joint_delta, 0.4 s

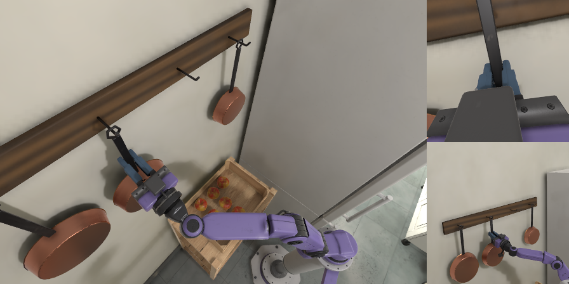R joints -34 0 28 50 -102 44 89, 658 273 1509, 94 -18 29, -19 -98 0, 18. Camera 354 404 1966, 28 -50 -82, -86 -51 2

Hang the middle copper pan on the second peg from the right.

R491495478511507511485482
